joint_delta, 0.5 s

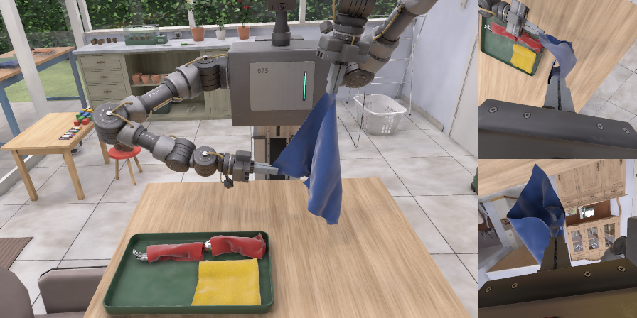R joints 75 49 -112 128 7 8 -120, 381 -33 236, 0 99 -14, -100 0 0, 2. L joints 147 23 -108 108 -64 51 -162, 421 110 495, 0 -17 -98, -24 96 -17, 2. Torso joints 728. Base. Camera 1267 -65 756, -88 -7 -48, -6 100 -4

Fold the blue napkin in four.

R613487517505396468614501 L479559471482474507542501 B500500500
